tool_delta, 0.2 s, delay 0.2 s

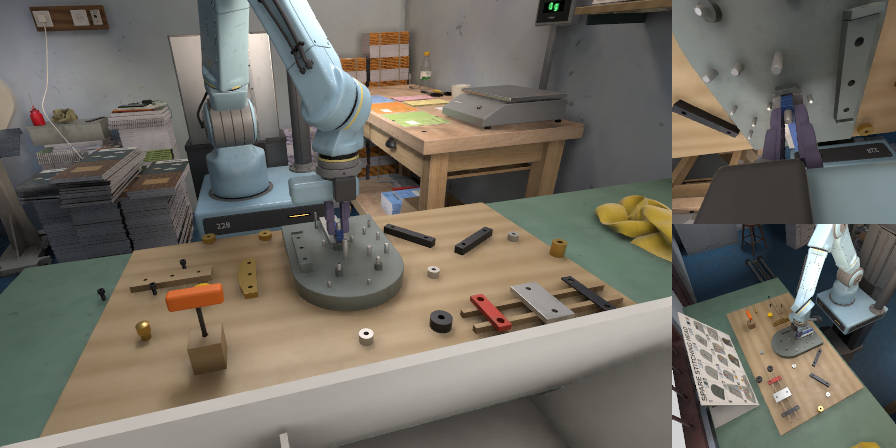R -3 275 554, 1 100 0, -97 0 -23, 11. Camera 349, -2 44 90, 100 4 0

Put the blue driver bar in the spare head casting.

R500501507500500500489
